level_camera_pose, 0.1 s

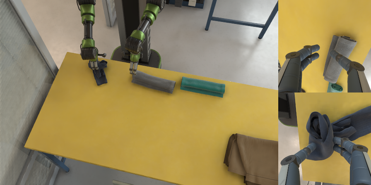R -337 1476 1018, 0 100 3, -2 3 -100, 41, tips 0 -30 145, 12 28 147, -12 28 146. L -73 1386 899, -9 93 -36, 22 37 90, 26, tips 0 22 146, 12 -20 147, -12 -21 147. Base. Camera 2328, -3 88 47, 100 3 0
R416869504500600503498503400041t500500500i500500500m500500500 L482846475491593464522537590026t500500500i500500500m500500500 B500500500

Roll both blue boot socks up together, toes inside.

R416869504500600503498503400040
